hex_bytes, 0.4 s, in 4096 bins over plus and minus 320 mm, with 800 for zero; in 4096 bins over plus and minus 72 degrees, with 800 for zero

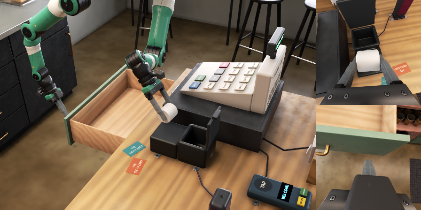R -467 1180 1568, 44 87 -21, -44 0 -90, 0. L 36 910 1219, 52 79 -34, -56 1 -83, 57. Base. Camera 1270, 0 58 81, 100 1 0

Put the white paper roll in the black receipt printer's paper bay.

800800800800800800FFF8A07E686784A7F57A1599800800800
